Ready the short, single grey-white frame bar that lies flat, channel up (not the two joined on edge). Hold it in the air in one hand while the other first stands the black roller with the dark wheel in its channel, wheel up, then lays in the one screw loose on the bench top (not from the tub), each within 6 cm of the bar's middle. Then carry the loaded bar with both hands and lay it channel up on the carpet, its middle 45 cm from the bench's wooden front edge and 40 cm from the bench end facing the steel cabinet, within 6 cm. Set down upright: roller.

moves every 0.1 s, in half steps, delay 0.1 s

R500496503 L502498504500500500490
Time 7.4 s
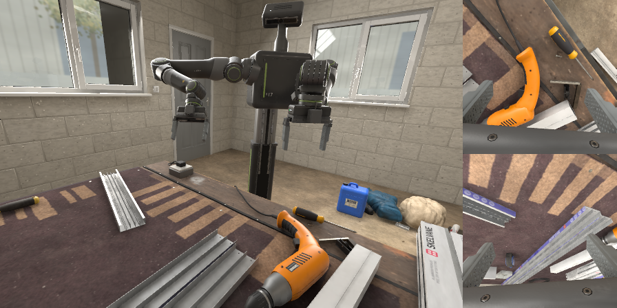C517 R462545449494581442599497486110e417477532 L557539409500600500599500511110e586511471

R496496502500504500500 L498496503500496503500
R489494502499512502500 L489494502501490508500
R474490501500526503500 L474490501502480517500
R460486500501540506500 L460484500505468524500
R446482499499554504500 L448478498509458532500
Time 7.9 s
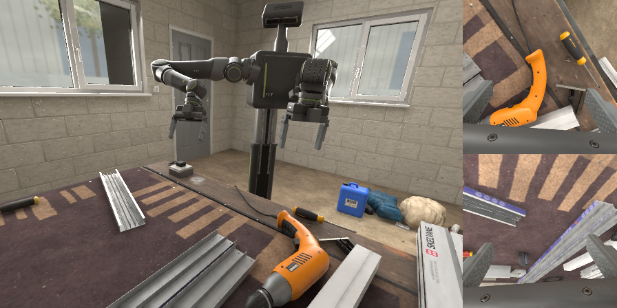C517 R456543449482581445595499468110e417482531 L551538408489599502596510526110e586509470

R436478499499562502500 L437476497512452537500
R430474500497566500500 L436474499519448537500
R430472500496568499500 L437472497524448538500
R429472501495570496500 L440474497527450538500
R430472502495568494500 L441474498531450536500
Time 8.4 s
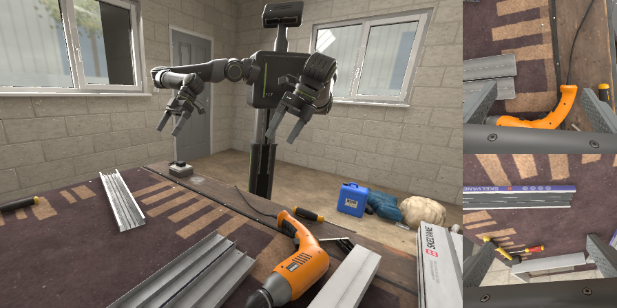C517 R437537448453581464558497418110e418487525 L534531407454589506565529570100e588505467

R429470504494566491500 L444474500535452534500
R431470505494566488500 L446474502539454532500
R431470505492566487500 L450474500540456530500
R434470505492566484500 L454476498539460527500
R435468506493564480500 L464480501533470523500
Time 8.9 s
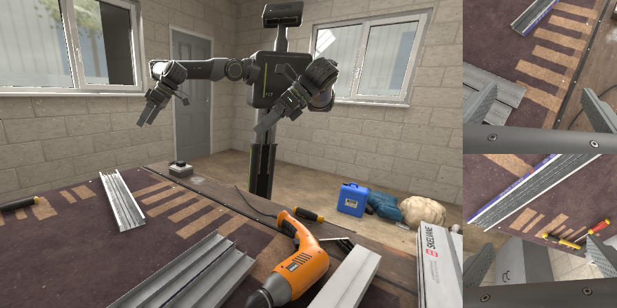C517 R418530448450586491497488401110e418477521 L519525406428569509523510597100e589503466

R435470506494564478500 L476484502524480515500
R435470506493562477500 L488490503513488510500
R438472506492562474500
R438470506493558472500
R441472505495554471500 L502498507500500500500
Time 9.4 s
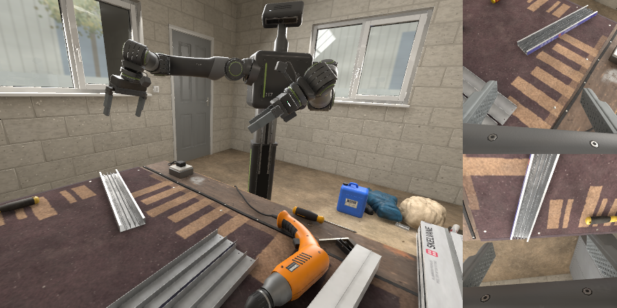C517 R400522448473596510439491421110e419474516 L515523405422562509512500599100e588502466

R448476506494546475500
R461482505495534481500
R478488506498520489500
R495494506500508497500
hold
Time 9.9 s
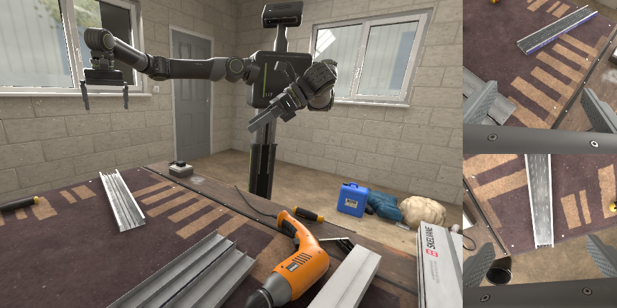C517 R390519448492599511419501441110e420478510 L514523405422562509512500599100e588503466

R502496507
hold
hold
hold
R506498509 L504496508
L506496509
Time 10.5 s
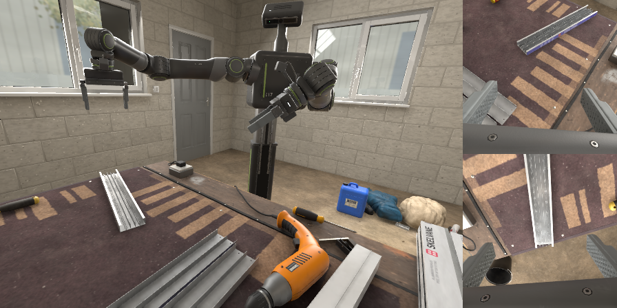C517 R390519448492599511419500441110e420477511 L515523405422562509512500599100e588503466

hold
hold
hold
hold
R504502505 L504502505
R504510505e502524491 L502510507e500504497
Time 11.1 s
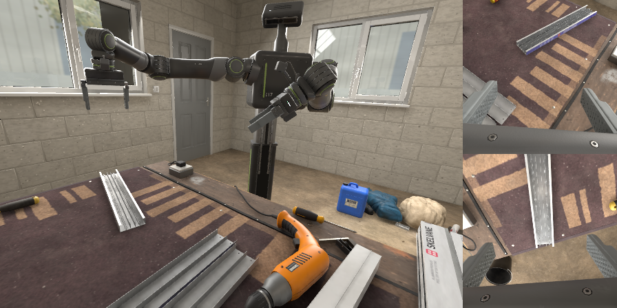C517 R391519448492599511419500441110e420477511 L515523406422562509512500599100e588504466

R504520508e502534491 L502520507e498516496
R502526507e503542490 L502528504e498522496
R502532504e503548490 L503532502e498526496
R504542505e503554490 L504540505e500532497
R504548505e503556492 L504548505e498536499
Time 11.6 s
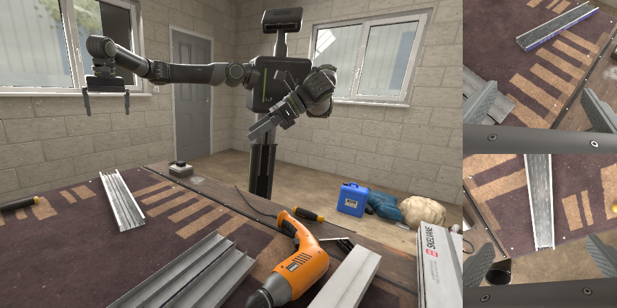C517 R391527448492599511419500441110e420486511 L515531406422562509512500599100e588513467

R504548505e503556492 L504548505e498534499
R504542505e503552492 L504542505e500532497
R504538505e502550491 L502538504e498530496
R504540505e502552491 L502542504e498532496
R502538507e502552491 L504538505e498532496
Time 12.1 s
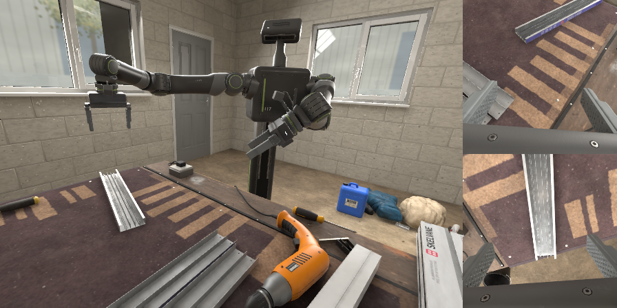C517 R391539448492599511419500441110e420498511 L515544406422562509512500599100e588525467

R502538507e502552491 L504538505e498534496
R504540505e503554490 L502540504e498534496
R504542505e503556490 L502542504e498534496
R502542504e503554490 L502540504e500536497
R502542504e502554491 L504542505e500536497
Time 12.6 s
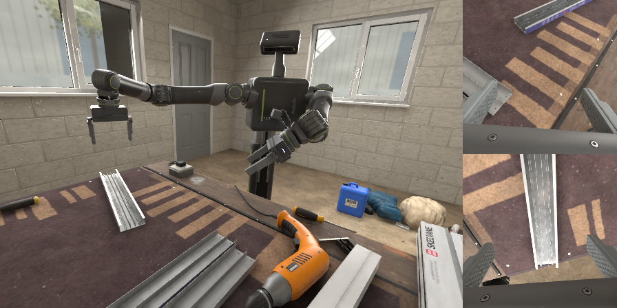C517 R391551448492599511419500441110e420510511 L515556406422562509512500599100e588537467

R504542505e503554492 L504544505e498536499
R504540505e503552492 L502540504e498534496
R504542505e503554492 L502542504e498534496
R504542505e502554491 L502542504e500536497
R502542504e502554491 L504542505e500536497
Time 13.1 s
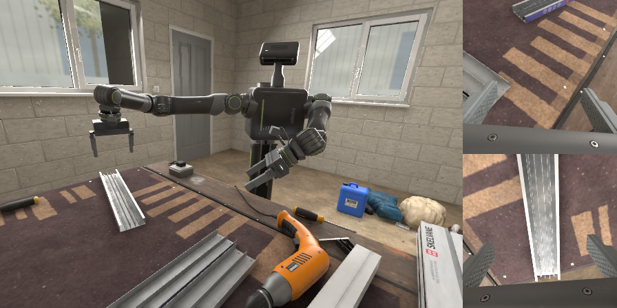C517 R391564448492599511419500441110e420522511 L515568406422562509512500599100e588549467

R502536504e502550491 L504536505e500534497
R504538505e503552492 L502538504e500532497
R504542505e503554492 L502542504e498534496
R502544504e503554492 L502542504e500536497
R502540504e503552492 L502540504e500534497
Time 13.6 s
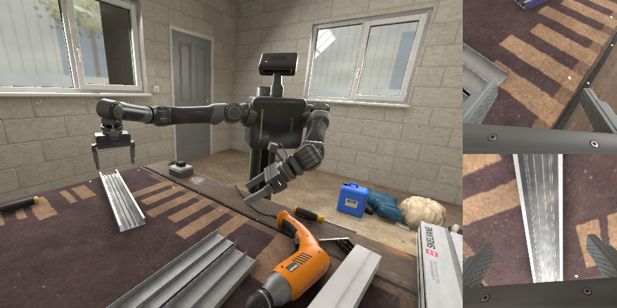C517 R391576448492599511419500441110e420534511 L515580406422562509512500599100e588561467

R504538505e503550492 L502538504e500534497
R504540505e503552492 L502540504e500536497
R501538506e502552491 L502538504e500536497
R502534504e502550491 L502534504e500534497
R502524504e502544491 L502526504e500528497
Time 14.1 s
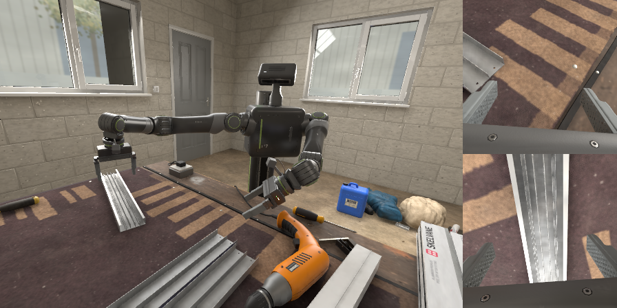C517 R391587448492599511419500441110e420546511 L515591406422562509512500599100e588572466

R502516504e502532491 L504516505e500516497
R502508504e503520492 L504508505e500504497
R504502505
hold
hold
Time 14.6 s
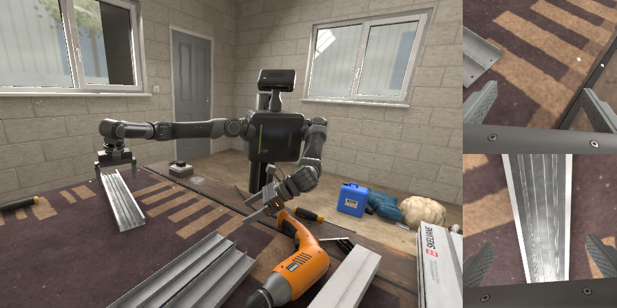C517 R391590448492599511419500441110e420549511 L515594406422562509512500599100e588576466

R499508504
R498520506
R497530508
R497536508
R498538506
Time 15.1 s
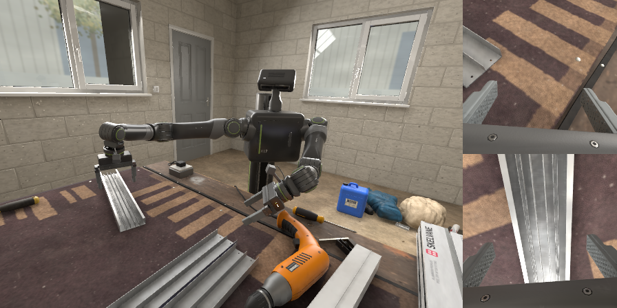C517 R390595449492599511419500441110e420552511 L515595406422562509512500599100e588576466

R499534504
R500522503 L503498502
R502512504
hold
hold
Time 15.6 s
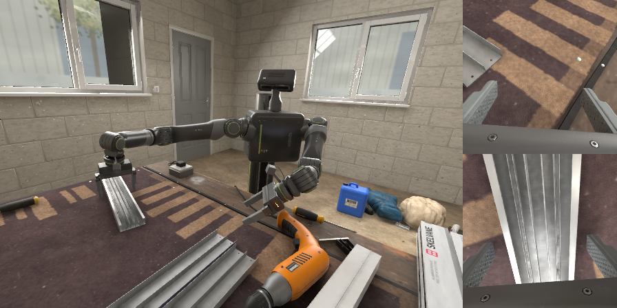C517 R389602449492599511419500441110e420555512 L515595406422562509512500599100e588575466

R502498504500500500460
R502498504500500500460
R502498504500500500460
hold
R502496504500500500460
R502498504500500500460
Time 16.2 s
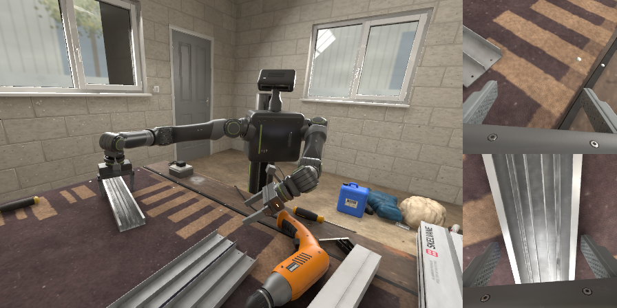C517 R389603449492599512419500441089e420555511 L515595406422562509512500599100e588575466

R504498505500500500460
R502498504500500500490
R502498504500500500490
R502498504500500500490
hold
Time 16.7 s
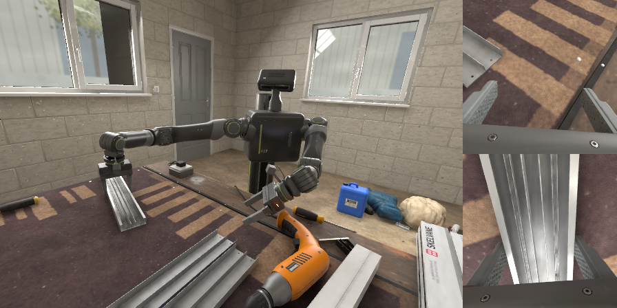C517 R389602449492599512419500441076e420555511 L515595406422562509512500599100e588575466

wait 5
R509498502498498499500
R517498498495494496500
R534498488490486493500
R551500476486478489500 L502498504
R569498462482470484500
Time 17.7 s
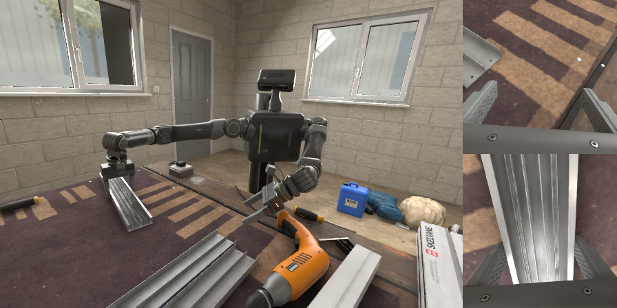C517 R395603446495600505425500434076e419553514 L515595406422562509512500599100e588575466

R584498453481466478500
R589496449480462477500
R589496449481462475500
R589496452484462475500
R589496452485462474500
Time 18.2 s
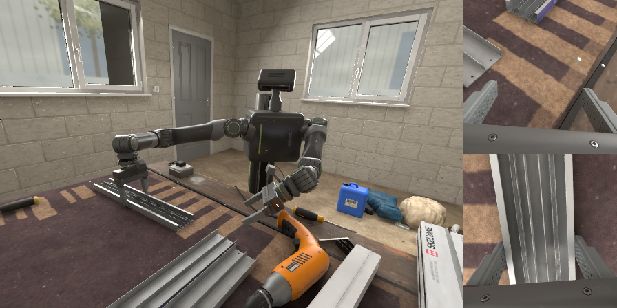C517 R418603432517598491452501412076e421560509 L515595406422562509512500599100e588575466

R589494452488464473500
R589494452489466472500
R589496452490470470500
R585496454491474468500
R576494460495480471500
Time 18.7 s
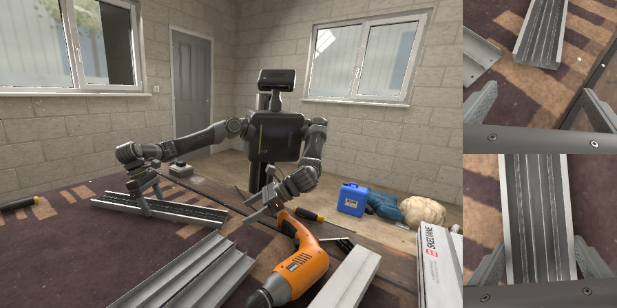C517 R442603418545589491481500402076e430572493 L515595406422562509512500599100e588575466

R561494469495486476500
R543494480498492483500
R524496491497496490500
hold
R503496502500500497500
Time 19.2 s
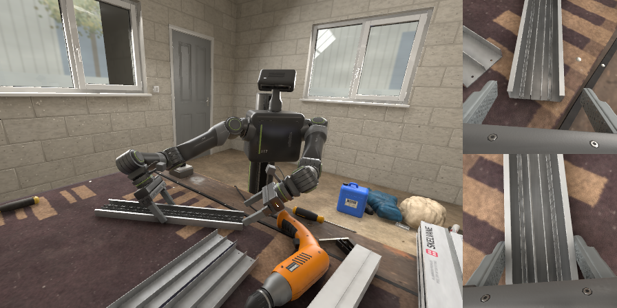C517 R452602412556583493488500401076e436576486 L515595406422562509512500599100e588575466

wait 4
R502496501
hold
R502496501
hold
hold
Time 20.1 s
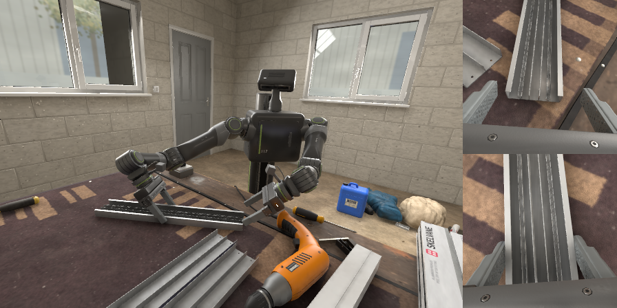C517 R452602412556582493488500401076e436576485 L515595406422562509512500599100e588575466

L498502503500500500496
L490508503
L482514504
L476520505
L474520505
L476518505
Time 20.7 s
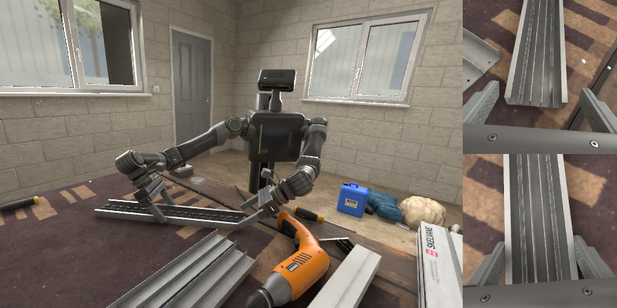C517 R452602412556582493488500401076e436576485 L510599406422562510512500599096e585571466

L486512505
L495506506
hold
hold
L504496508500500500460
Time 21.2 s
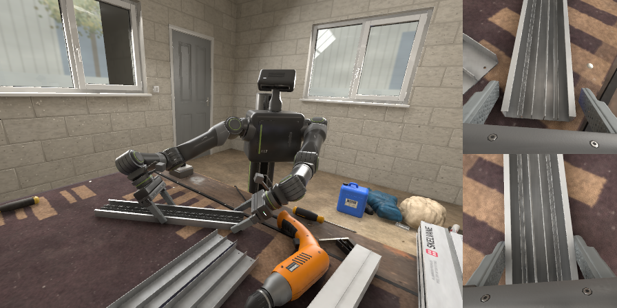C517 R452602412556582493488500401076e436576485 L506602405422562509512500599096e584568466

L502498507500500500460
L502498507499500502460
L505496506
L505496506500500500500
L504496505500500500460
L504498508500500500490
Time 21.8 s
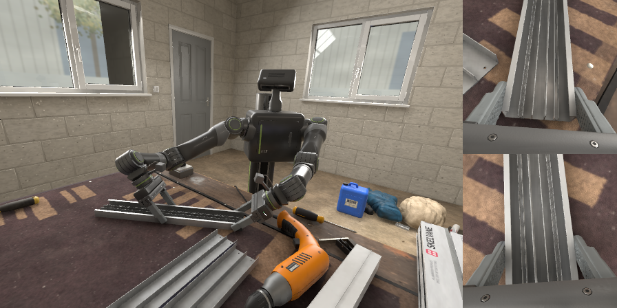C517 R452602412556582493488500401076e436576485 L506602405422561509512500599076e584568466

L504498508500500500490
R502494504 L504496508500500500490
R505488504 L505490506
R506480505 L508482509
R518468506 L518470509
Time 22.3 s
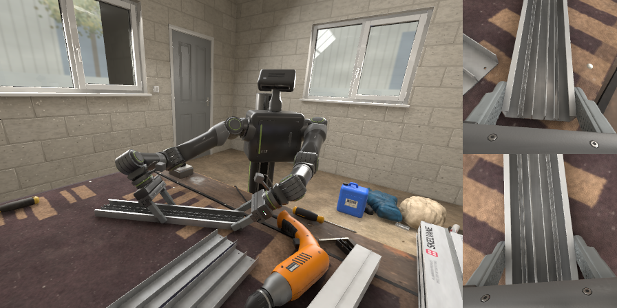C517 R452601412557582493488500401076e436575485 L507601405422562510512500599076e584570466

R532458507 L533460510500502500500
R551450509498504499500 L554452506500504500500
R567446508498506499500 L568450504500506500500
R580446508500508500500 L580452498500508500500
R588450507500508500500 L586456493502510501500
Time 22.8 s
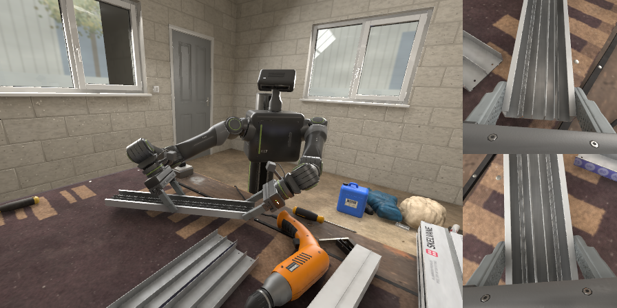C517 R464590414556582491485500401076e435574485 L519589405422562511515501599076e592574464

R592458505500510497500 L591460489500510500500
R595464504500510497500 L592464487500510500500
R595468504500510497500 L592472487500512500500
R595474504500510497500 L592478487500512500500
R588480504500510497500 L584482489500510500500
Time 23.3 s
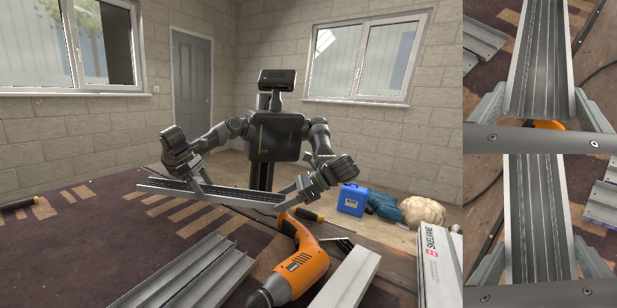C517 R490581414555583486476500403076e444579478 L543581401423561519524500597076e607567458

R573482503500508497500 L570484493500508500500
R550486503 L550488498500506500500
R532490504498504499500 L532492501
R516494502 L516496502
hold
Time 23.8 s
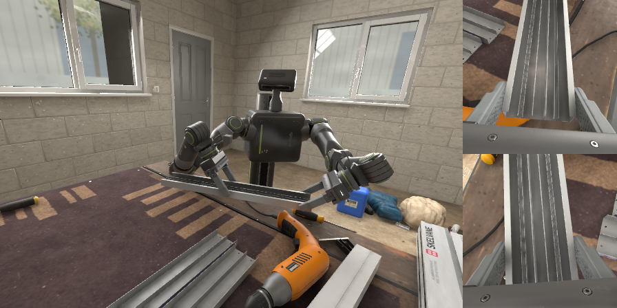C517 R505578415554582483470500405076e452583472 L558578398424561523530501595076e613562456

hold
R500496503 L502498507
hold
hold
L502498504500500500522
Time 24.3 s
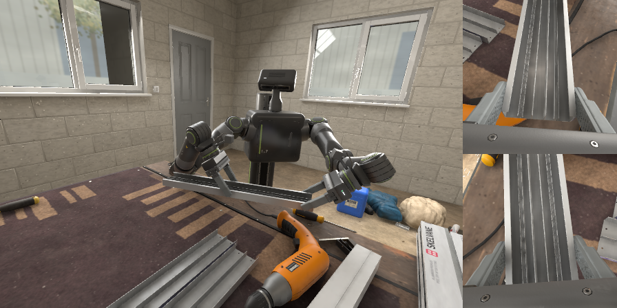C517 R505578415554582483470500404076e452583472 L558578398425561523529500596076e613563456

hold
hold
hold
hold
hold
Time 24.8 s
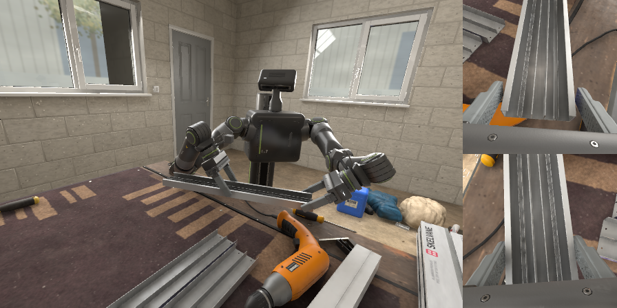C517 R505578415554582483470500405076e451583472 L558578398425561523530500596094e613562456

hold
L506492505
L510484503
L519474502497502498500
L528470499492506494460
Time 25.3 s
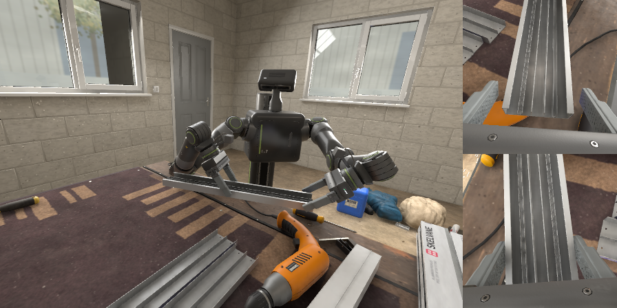C517 R505578415554582483470500405076e451583472 L559576398425562523530500595098e613561456

L535470497481512485460
L538476496470518480460
L538488496459524474500
L536502495453528469500
L532512491448530466460
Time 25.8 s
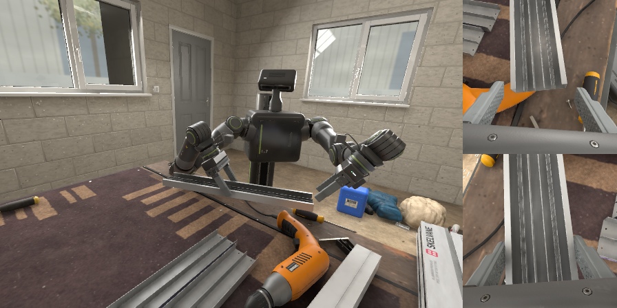C517 R505578415554582483470500405076e451583472 L569571395441579515546518587077e615554454

L527520488447532467466
L526522485448532466500
L528524483448530463500
L528522483447528460500
L528520483450524457500
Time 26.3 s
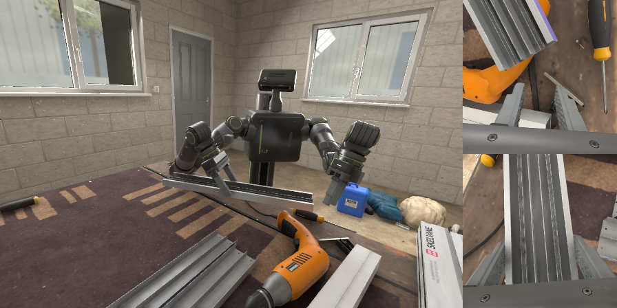C517 R505578415554582483470500405076e451583472 L576577390474594480579533551036e609568458

L532516484455522453500
L534514485459520449500
L530512487465516451500
L524508491473514457500
L519506495483508467500
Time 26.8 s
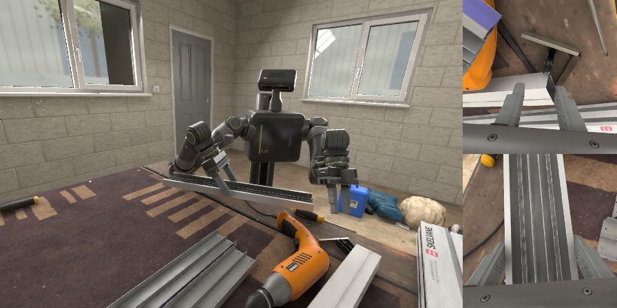C517 R505578415554582483470500405076e451583472 L584581386507586449596508527036e598582466

L512504497489504479500
L507500500494502491500
hold
hold
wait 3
L500498500
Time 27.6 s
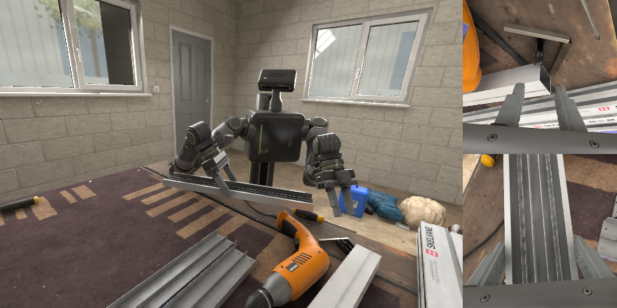C517 R505578415554582483470500405076e452583472 L585582385514582444597500525036e596585468

R502498501
hold
hold
hold
L503508500500504500503
L504520495500510500500
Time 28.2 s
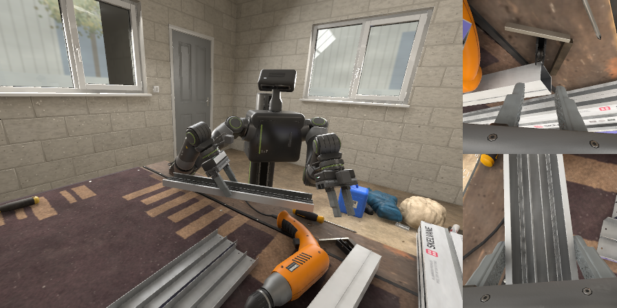C517 R505578414554582483470500405076e452583472 L585582385513582444597500524036e596585468

L505536486500516500500
L506548482500522500500
L506556482500524500500
L505554484500520500500
L502544487499514502500
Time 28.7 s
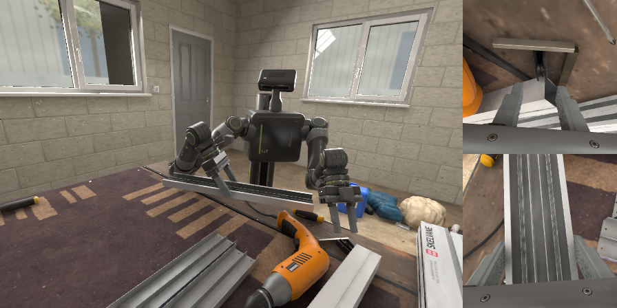C517 R505578414554582483470500405076e452583472 L586594380504582443600500507039e600589470

L503534492
L502522497498502499500
L502512501498500499461
L500506503
hold
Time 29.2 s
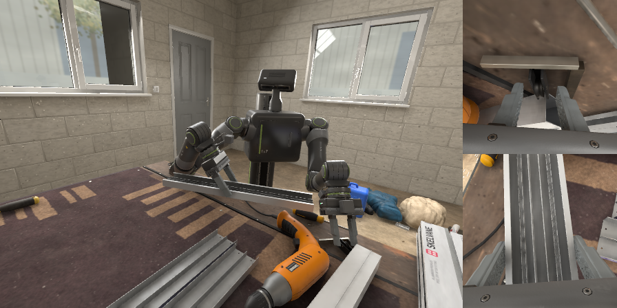C517 R505578414554582483470500405076e452583472 L586602378502582442600500503038e601593471

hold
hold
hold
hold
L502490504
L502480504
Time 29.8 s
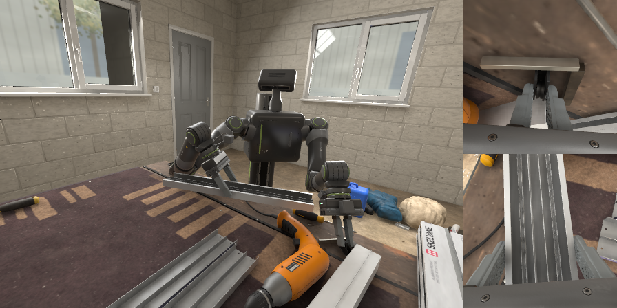C517 R505578414554582483470500405076e452583472 L586601378502582442600500503015e601593471

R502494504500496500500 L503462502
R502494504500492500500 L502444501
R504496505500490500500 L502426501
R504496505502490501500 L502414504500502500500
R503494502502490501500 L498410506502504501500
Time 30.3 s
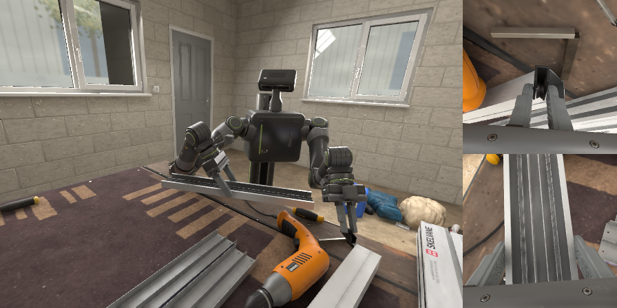C517 R505578415555582487477500403076e453583470 L586585378501582442600500502016e603584466

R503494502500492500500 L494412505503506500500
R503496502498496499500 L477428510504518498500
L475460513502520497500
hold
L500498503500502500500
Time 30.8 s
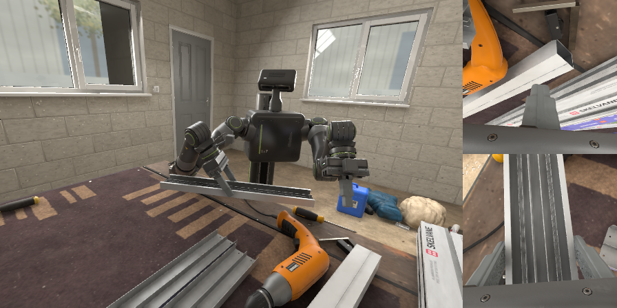C517 R505578415556582489481500402076e454583469 L582571380497583444600498491000e603574461

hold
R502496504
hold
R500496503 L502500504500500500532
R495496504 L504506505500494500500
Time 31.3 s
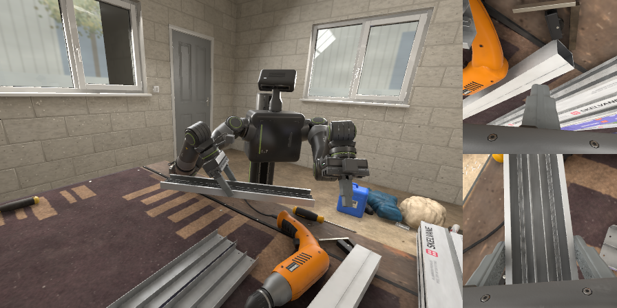C517 R505578415556582489481500402076e454583470 L582571380496583445600498491000e603574461

R489496504 L507514508499486502500
R482496507 L512526511497476500500
R477496507 L515540514497466500500
R477496507 L516554515496462502500
R485496506 L516564515498466503500
